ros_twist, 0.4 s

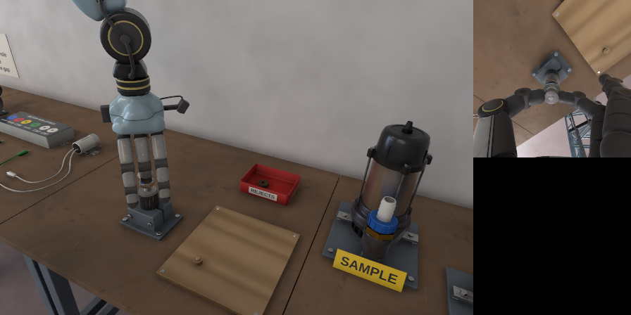R 491 -105 905, 0 0 -100, -67 -74 0, 19, tips 0 -23 157, 30 95 176, 0 19 160, -30 95 176. Camera 83 -557 1274, 76 42 -50, 50 -87 3

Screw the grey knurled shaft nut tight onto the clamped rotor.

twist: {linear: {x: -0.001, y: 0.001, z: 0.000}, angular: {x: -0.02, y: 0.01, z: -1.90}}
gripper: {position: 0.004}
thumb: {thumb_x: 0.000, thumb_y: 0.000, thumb_z: 0.000}
index: {index_x: 0.000, index_y: 0.000, index_z: 0.000}
middle: {middle_x: 0.000, middle_y: 0.000, middle_z: 0.000}
ring: {ring_x: 0.000, ring_y: 0.000, ring_z: 0.000}
